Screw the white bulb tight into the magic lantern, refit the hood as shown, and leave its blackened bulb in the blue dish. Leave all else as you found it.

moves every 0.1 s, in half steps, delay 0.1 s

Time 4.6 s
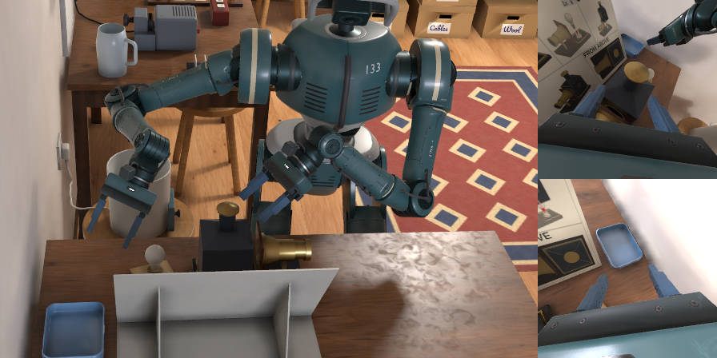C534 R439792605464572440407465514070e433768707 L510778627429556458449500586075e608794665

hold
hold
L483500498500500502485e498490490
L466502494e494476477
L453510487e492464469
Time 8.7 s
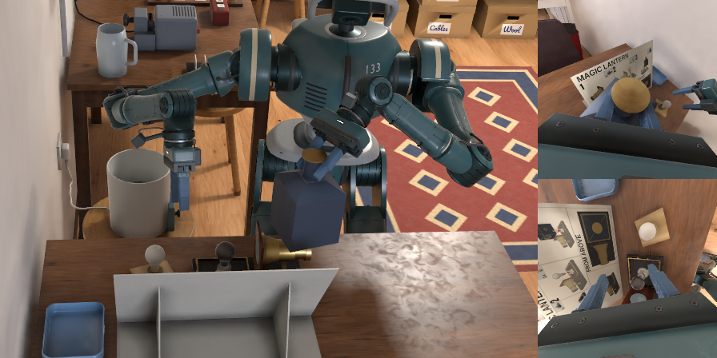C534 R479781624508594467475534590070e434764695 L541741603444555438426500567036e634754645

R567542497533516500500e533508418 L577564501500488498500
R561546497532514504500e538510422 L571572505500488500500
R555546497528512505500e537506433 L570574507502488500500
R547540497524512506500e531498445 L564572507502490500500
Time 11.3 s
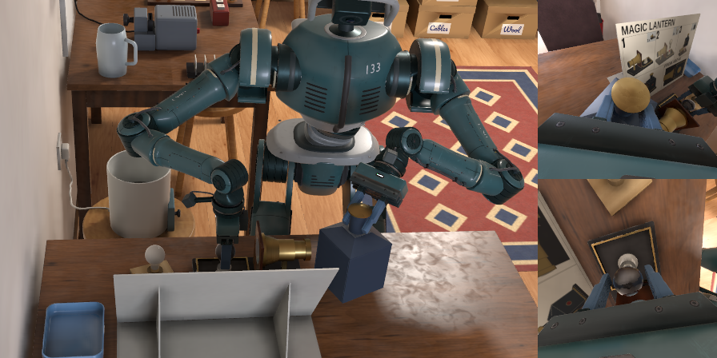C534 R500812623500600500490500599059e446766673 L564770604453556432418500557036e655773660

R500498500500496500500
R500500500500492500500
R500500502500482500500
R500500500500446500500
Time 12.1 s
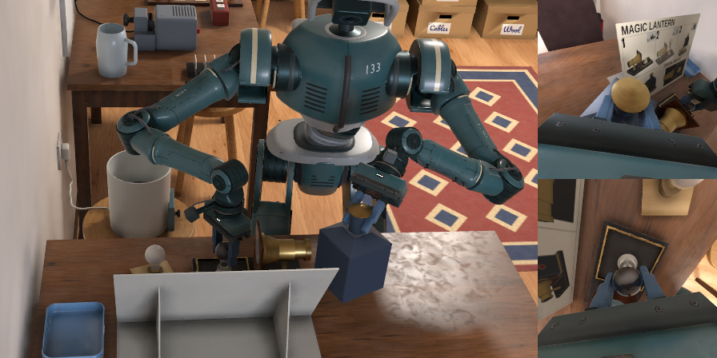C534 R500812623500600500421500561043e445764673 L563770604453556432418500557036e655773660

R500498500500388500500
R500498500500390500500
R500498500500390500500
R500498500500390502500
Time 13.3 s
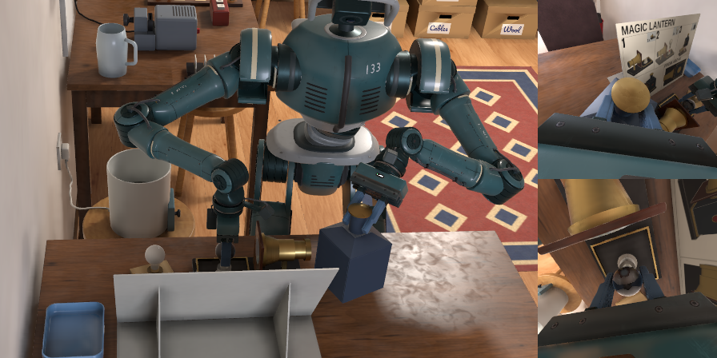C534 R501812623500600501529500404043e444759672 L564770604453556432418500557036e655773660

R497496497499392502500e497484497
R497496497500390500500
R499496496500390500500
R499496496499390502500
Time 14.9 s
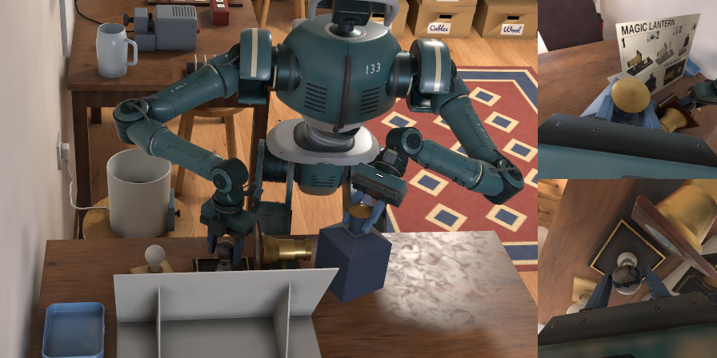C534 R500812623500600500575500433054e444757672 L563770604453556432418500557036e655773660

R502500500500602500500
R502500500500604498500
R500500500500604498500
R498500500500602500500
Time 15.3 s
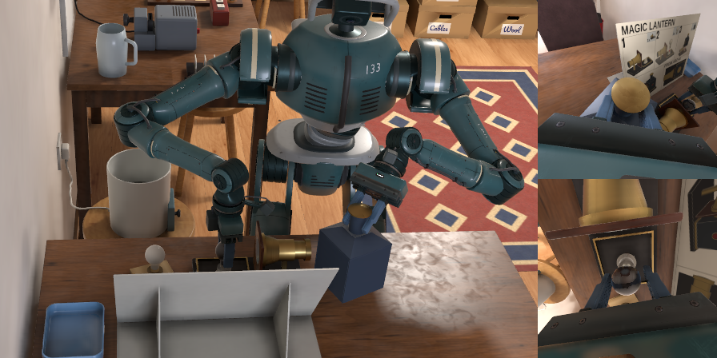C534 R501812622500600500506500400054e444759672 L564770604453556432418500557036e655773660

R500500502500604500500e500500500
R500500502500604500500
R500500500498604500500
R500500500500604500500
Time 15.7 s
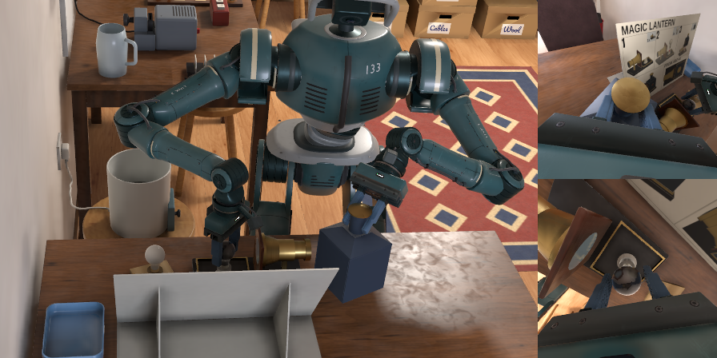C534 R500812623500600500434500425054e444760672 L564770604453556432418500557036e655774660

R500500500500604498500
R500500500500604500500
R498500500500604500500
R500500500500604500500
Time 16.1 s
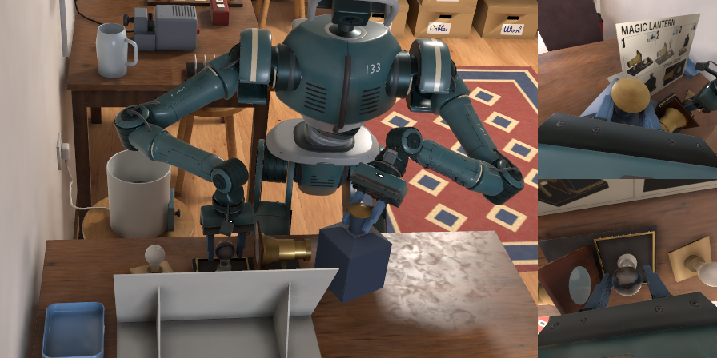C534 R500812623500600500400500494054e445762672 L564770604453556432418500557036e655773660

R500500502500602500500
R500500500500602500500
R500500500500604500500
R500500500500604500500
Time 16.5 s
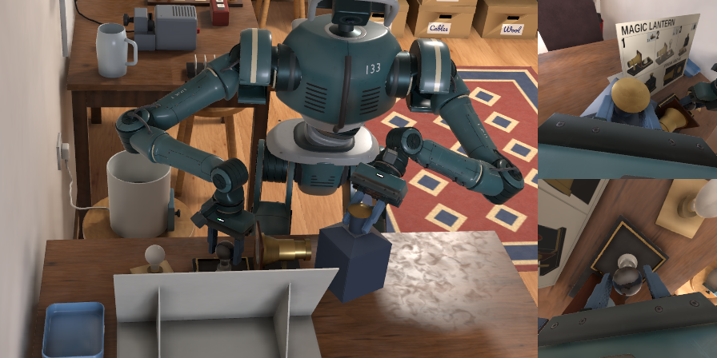C534 R500812623500600500425500566054e445764673 L564770604453556432418500557036e655773660

R500498500498602500500
R500500502500602500500
R500500500500596500500
R500500500500560500500
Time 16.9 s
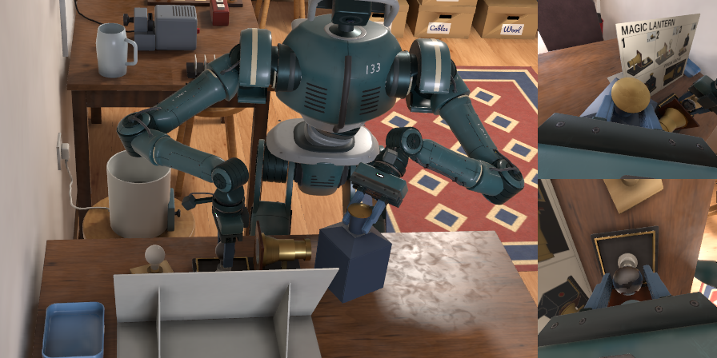C534 R500812623500600500491500600054e446767673 L564770604453556432418500557036e655773660

R500500500500522500500
hold
hold
R500500500500494500486
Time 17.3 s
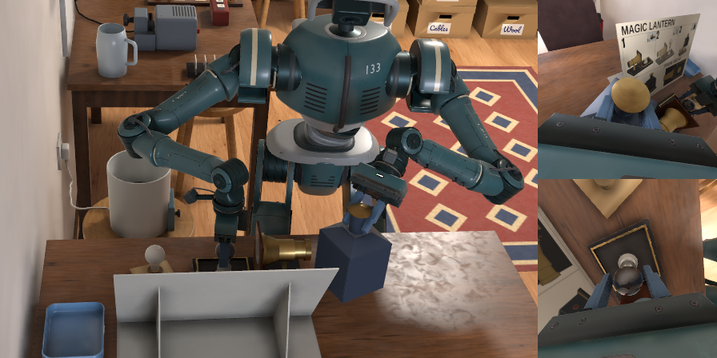C534 R500812623500600500501500600054e446767673 L564770604453556432418500557036e655773660

R500500500500482500500
R500500500500446500500
R500498500500408500500
R500498498500392500500
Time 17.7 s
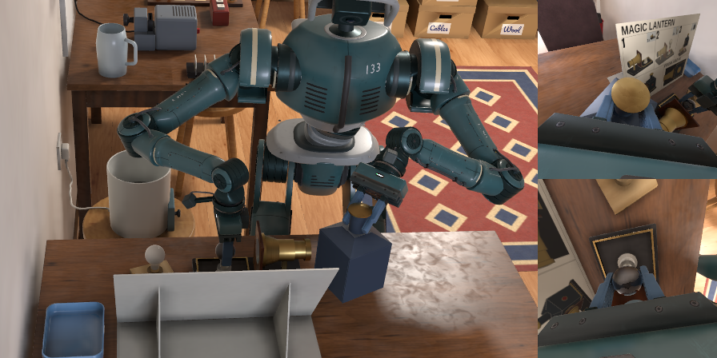C534 R501812623500600500462500593043e446766673 L564770604453556432418500557036e655774660

R500498498500390500500
R500498498500390500500e493480498
R500498498500390500500
R500498498500390500500
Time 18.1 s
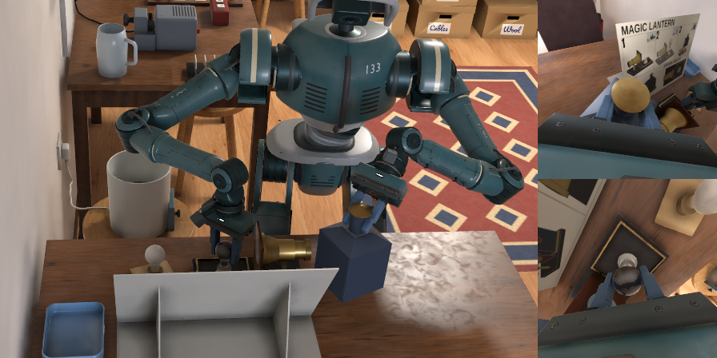C534 R501812623500600500406500534043e445762672 L564770604453556432418500557036e655773660

R500498498500390500500
R500498498498390500500
R500498498498390500500
R500498498500390502500
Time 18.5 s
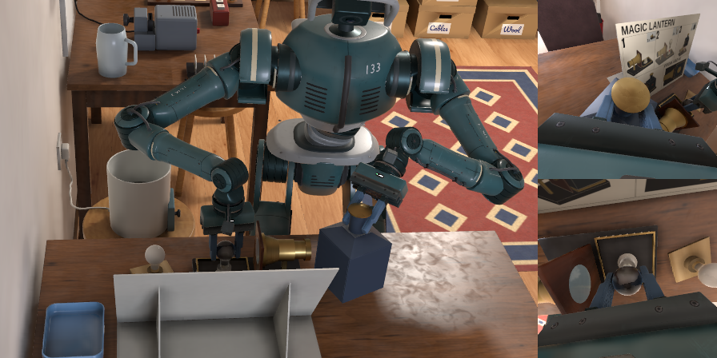C534 R501812623501600500412501453043e444761672 L563770604453556432418500557036e655773660

R500498498500390502500
R500498498498390500500
R500498498498390500500
R500498498498390500500
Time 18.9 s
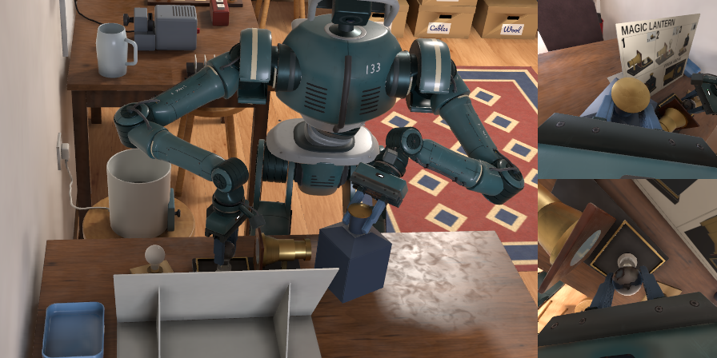C534 R501811623500600501476501403043e444759672 L563770604453556432418500557036e655773660

R500498498498390500500
R500498498499390502500
R500498498499390502500
R500498498500388500500
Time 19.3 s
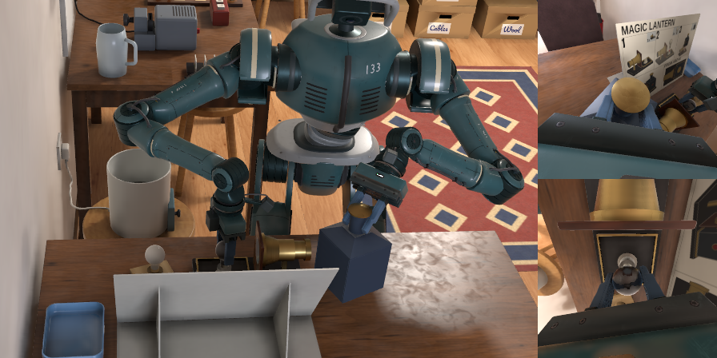C534 R501811623500600500555500417043e444758671 L564770604453556432418500557036e655773660

R500498498500388500500
R500498498500390500500
R500498498500390500500
R500498498500390502500
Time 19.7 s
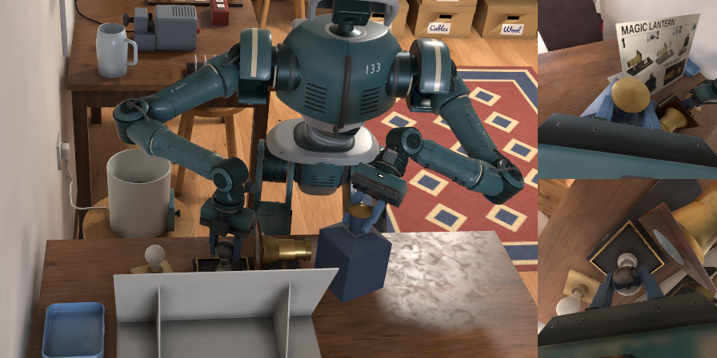C534 R501811623500600500599500485043e443756671 L563770604453556432418500557036e655773660

R500498498499398502500
R500498498498436500500
Re500490498
hold
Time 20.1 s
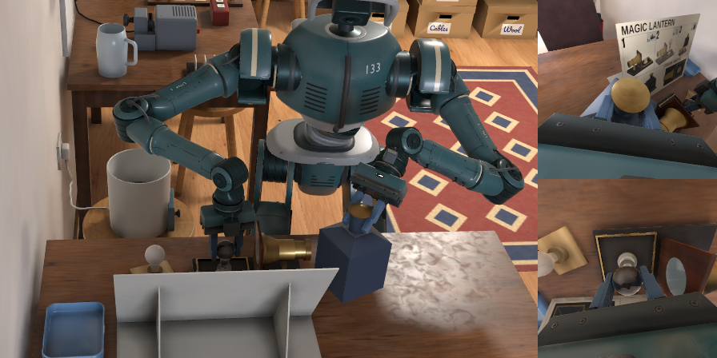C534 R501811623500600500594500534043e443755671 L563770604453556432418500557036e655773660

R500498498500500500500
hold
hold
R500498498500508500511
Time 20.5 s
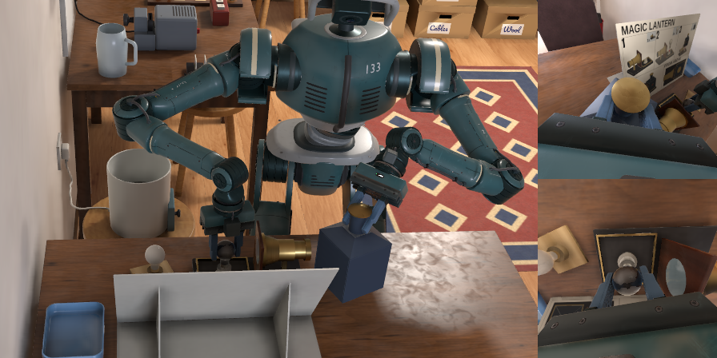C534 R501811623500600500594500535043e443755671 L563770604453556432418500557036e655773660

R500498498500520500500
R500498498500554500500
R500500500500590500500
R500502502500606500500
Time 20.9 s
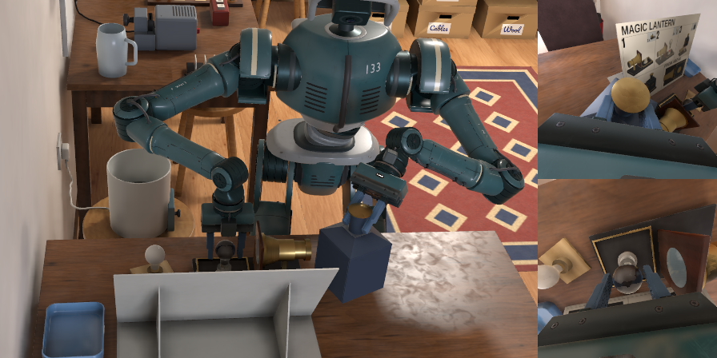C534 R500811622500600500600500495054e443755671 L564770604453556432418500557036e655773660

R500502502500610500500
R500500500500612500500
R500500500500610500500
R500500502500610498500
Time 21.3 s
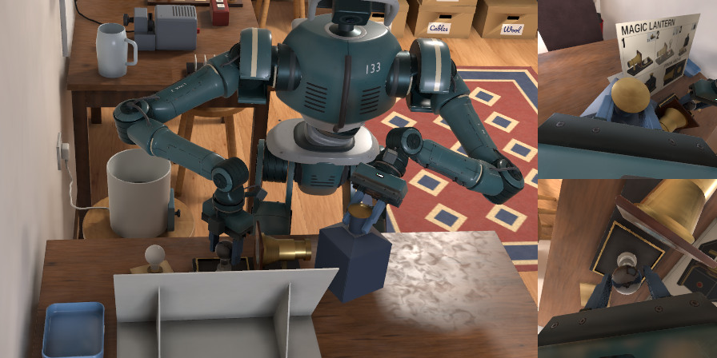C534 R500811623500600500563501423054e444757671 L564770604453556432418500557036e655773660

R500500500498610499500
R500500500500608500500
R500500502500610500500
R500498500500610500500
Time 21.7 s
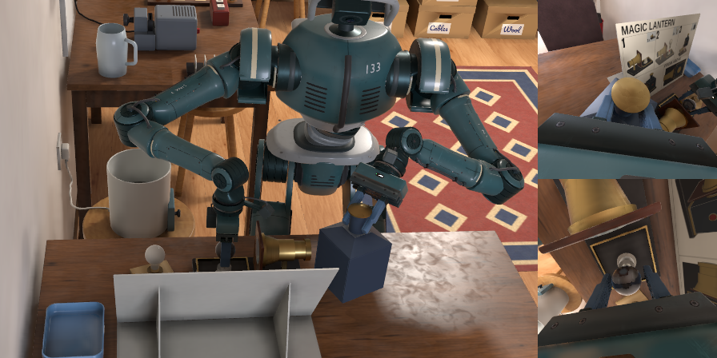C534 R500811623500600500485500401054e444759672 L564770604453556432418500557036e655773660

R500500500500608498500
R500500500500610498500e499502502
R498500500500610500500
R500500500500610500500
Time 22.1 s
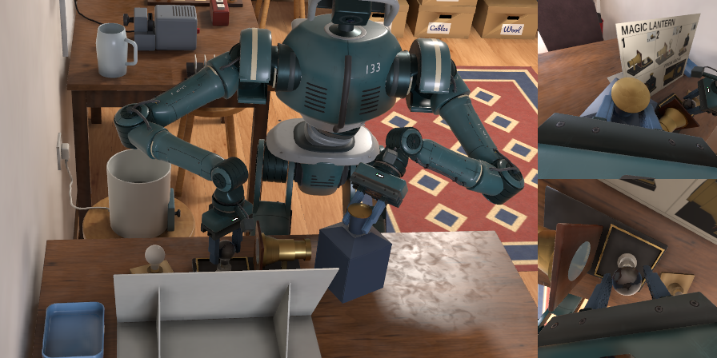C534 R500811623500600500417500444054e444760672 L564770604453556432418500557036e655773660

R500500500500610500500
R500500500500612500500
R500500502500610500500
R500500502500610500500
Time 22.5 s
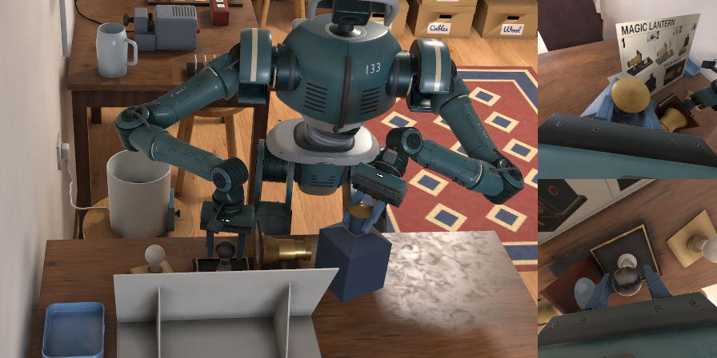C534 R500811623500600500403500524054e445762672 L564770604453556432418500557036e655773660

R500500500500610500500
R500500500500610500500
R500500500500612500500
R500500500500612500500
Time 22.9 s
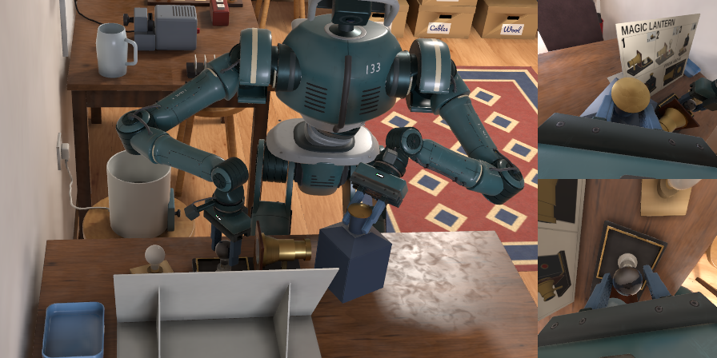C534 R500811623500600500453500588054e446765673 L563770604453556432418500557036e655773660

R500500500500602500500
R500500500498562500500
R500500500498522500500
R500500502500504500500
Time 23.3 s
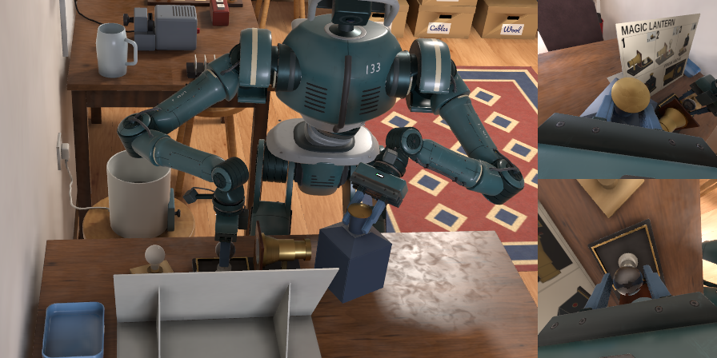C534 R500811623500600499500501600054e446767673 L563770604453556432418500557036e655773660

hold
R500500500
R500500500500498500486
R500500500500494500500
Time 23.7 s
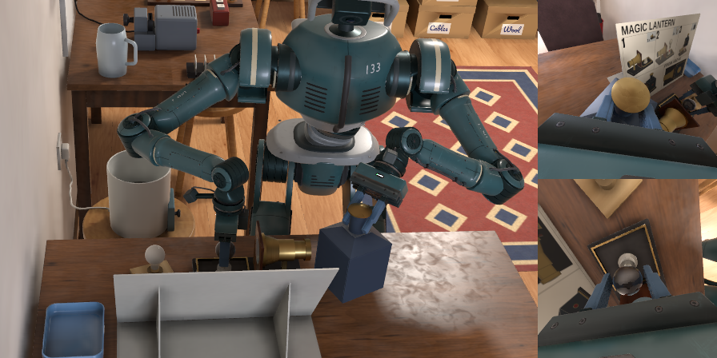C534 R500811623500600500500500600049e446767673 L564770604453556432418500557036e655773660

R500500500500482500500
R500498500500446500500
R500498500500410500500e493482498
R500498500500392500500
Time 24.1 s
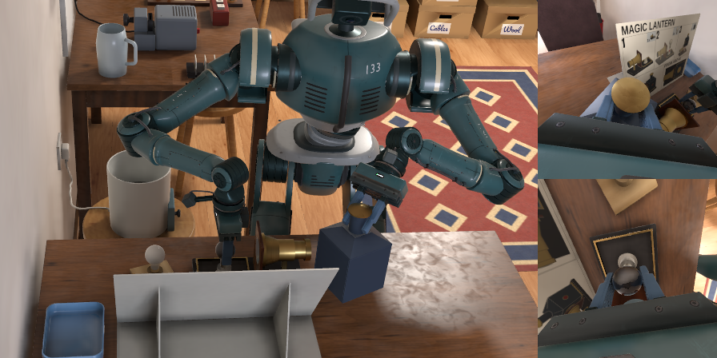C534 R501811623500600500462500592043e445765673 L563770604453556432418500557036e655773660

R500498498500390500500
R500498498500388502500
R500498500500390502500
R500498500500390502500
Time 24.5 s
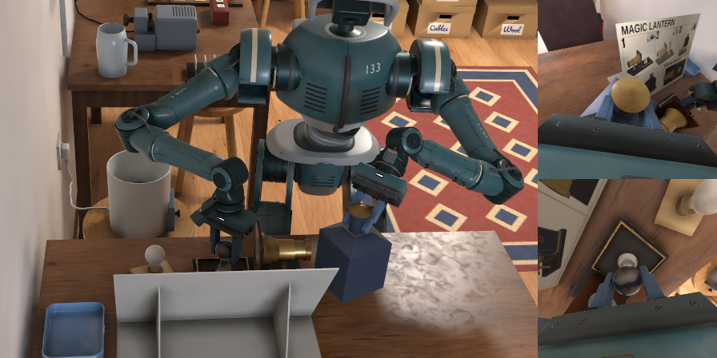C534 R501811623500600500406500533043e445762673 L563770604453556432418500557036e655773660

R500498500500392502500
R500498498500390502500
R500498498500390502500
R500498498499388502500
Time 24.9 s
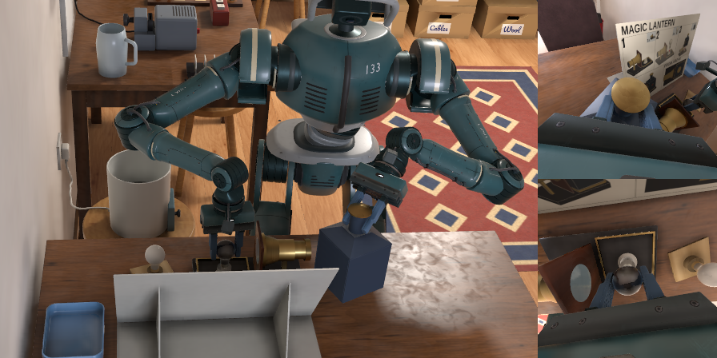C534 R501811623500600501412501453043e444761672 L563770604453556432418500557036e655773660

R500498498498388500500
R500498498498390500500
R500498498499390502500
R500498498499390502500
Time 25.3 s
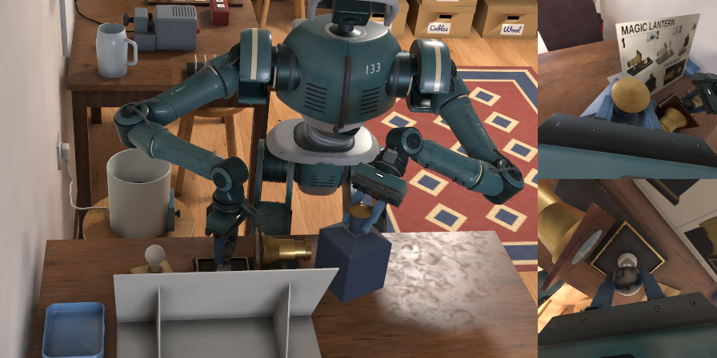C534 R501811623500600501476501403043e444759672 L563770604453556432418500557036e655773660

R500498498498390500500
R500498498500390500500
R500498498500388500500
R500498498498388500500
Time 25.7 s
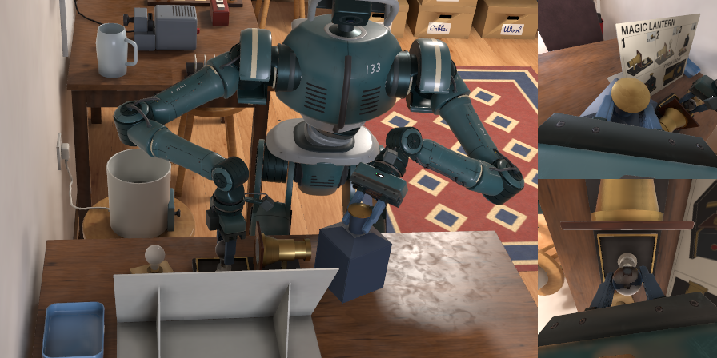C534 R501811623500600501556500417043e444758672 L563770604453556432418500557036e655773660

R500498498498390500500
R500498498499390502500e498488499
R500498498500390502500
R500498498500388500500
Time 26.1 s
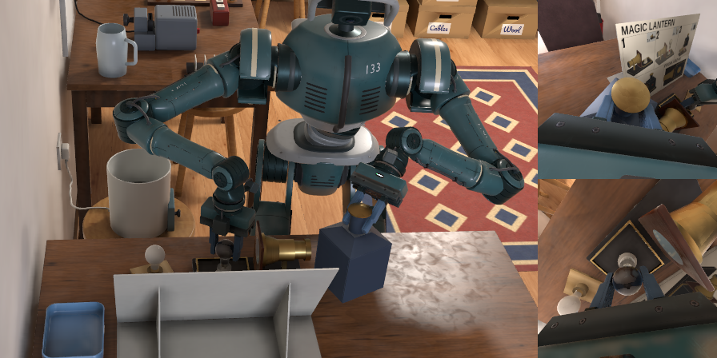C534 R501811623500600500599500486043e443756671 L563770604453556432418500557036e655773660

R500498498500398502500
R500498498500438502500
R500498498498476500500
R500498498498496500500
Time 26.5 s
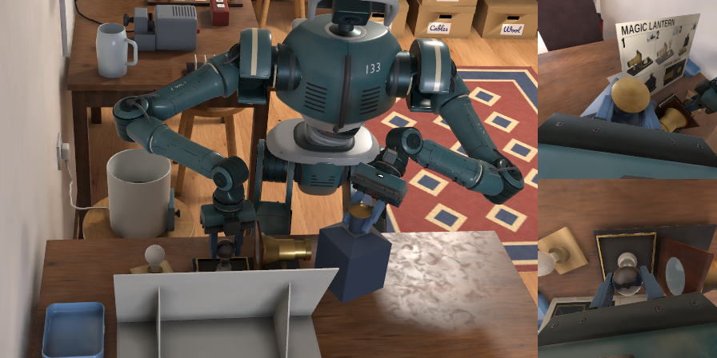C534 R500811623500600500594500535043e443755671 L563770604453556432418500557036e655773660

hold
R500498498500502500511
R500498498500508500500
R500500500500520500500
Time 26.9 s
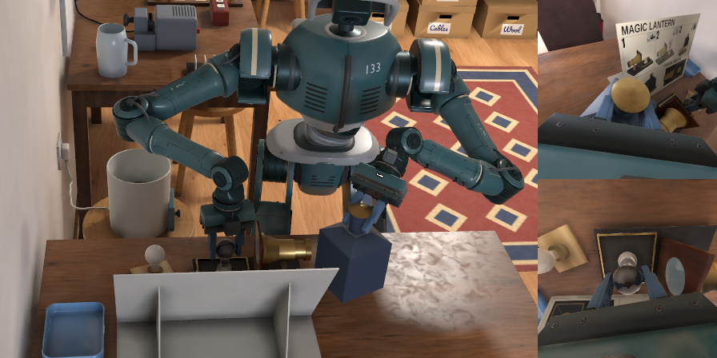C534 R500810623500600500594500533054e443755671 L564770604453556432418500557036e655773660

R500500500500554500500
R500500500500590500500
R500500500500606500500
R500500502500610500500
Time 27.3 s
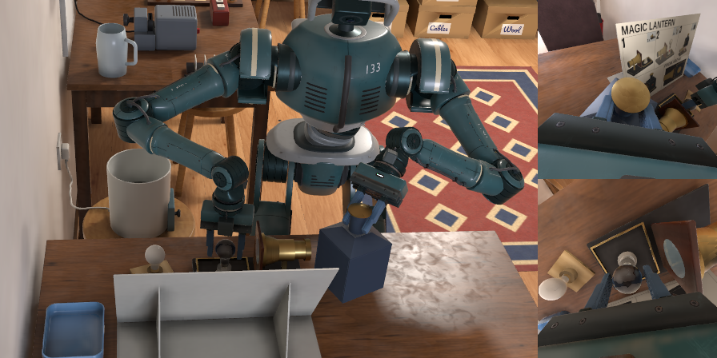C534 R500810623500600500597500476054e443756671 L564770604453556432418500557036e655773660

R500500500500610500500
R500502500500610498500e500500500
R500500500500610498500
R500498502500610500500
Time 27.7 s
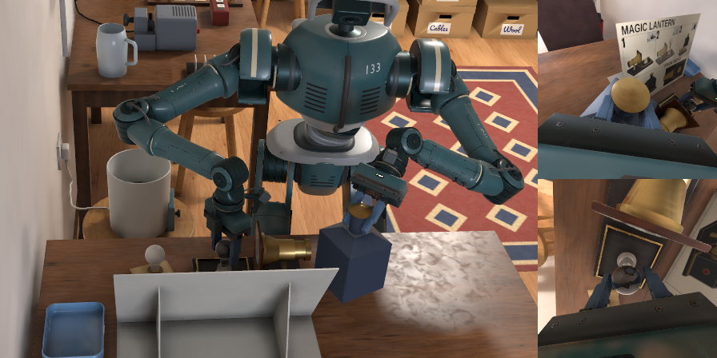C534 R500810622500600500547500412054e443757671 L564770604453556432418500557036e655774660

R500500502500610500500
R500500500498610500500
R500500500500612500500
R500500500500608498500
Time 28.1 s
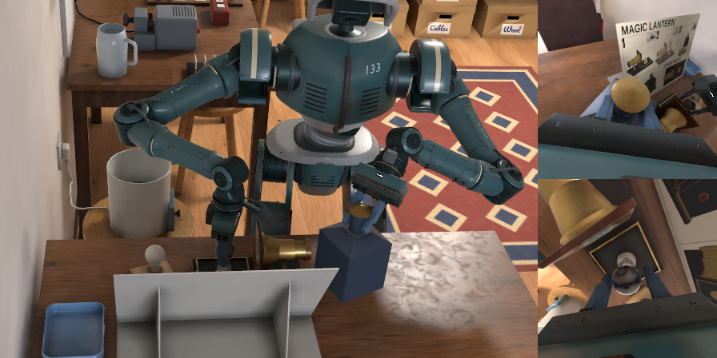C534 R500810623500600500466500406054e444759672 L563770604453556432418500557036e655774660

R500500500500610498500
R500500500500610500500
R500500500500610500500
R500500500500610500500
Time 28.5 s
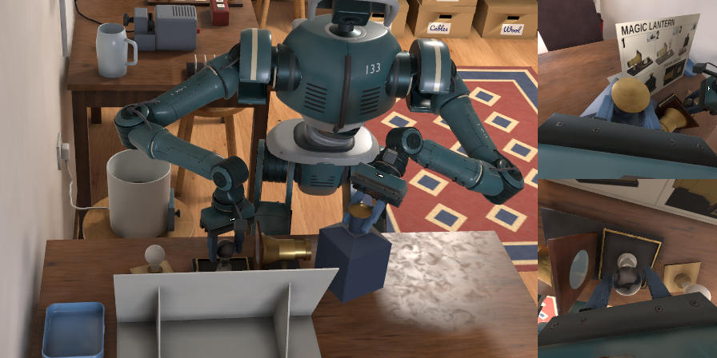C534 R501810623500600500408500462054e444761672 L564770604453556432418500557036e655774660

R500500502500610500500
R500500500500610500500
R500500500500608500500
R500500500500610500500
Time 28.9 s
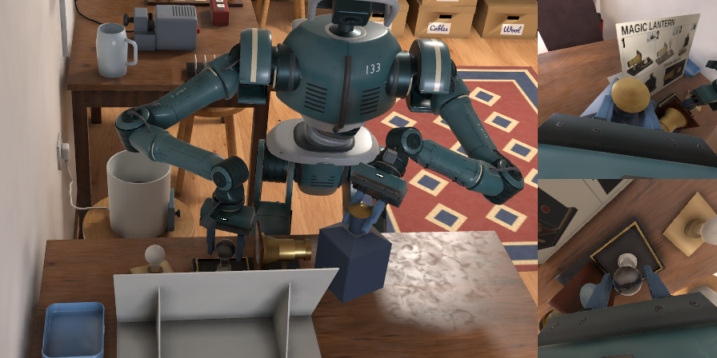C534 R500810623500600500410500543054e445763672 L564770604453556432418500557036e655774660

R500500500498610500500e500502502
R500500500498610500500
R498500500500610498500
R500500502500604498500
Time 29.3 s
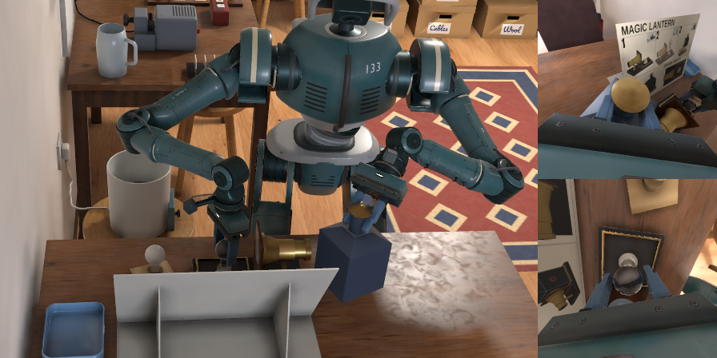C534 R501810623500600500470500596054e445764673 L564770604453556432418500557036e655773660

R500500502500564500500
R500500500500522500500
hold
hold
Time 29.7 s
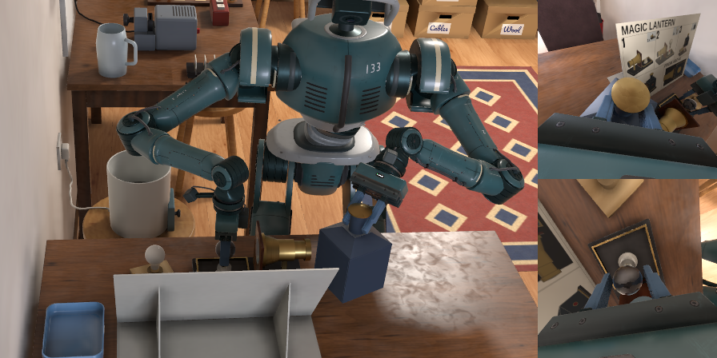C534 R500810623500600500499500600054e446765673 L564770604453556432418500557036e655773660

R500500500500494500486
R500500500500482500500
R500498500500448500500
R500498498500414502500
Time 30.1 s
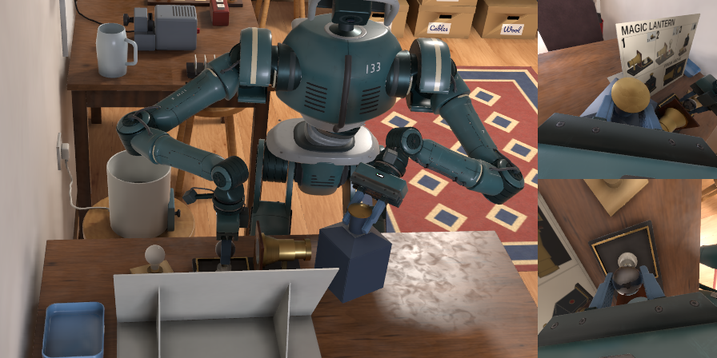C534 R501811623500600500479500598043e445765673 L564770604453556432418500557036e655773660

R500498498500400502500
R500498498500396500500
R500498498500396500500
R500498498500394500500
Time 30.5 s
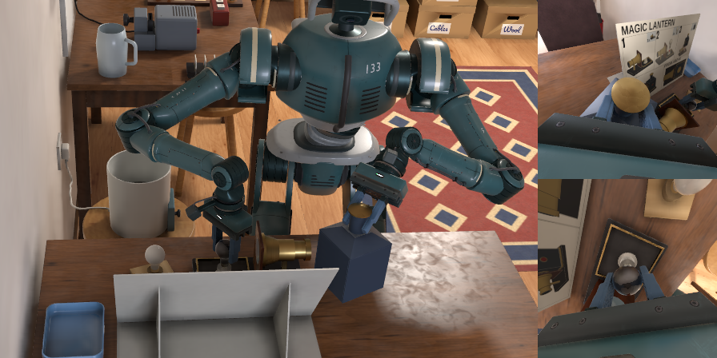C534 R501810623500600500417500556043e445763673 L564770604453556432418500557036e655773660

R500498498500394500500
R500498498500396502500
R500498498499398502500
R500498498498396500500
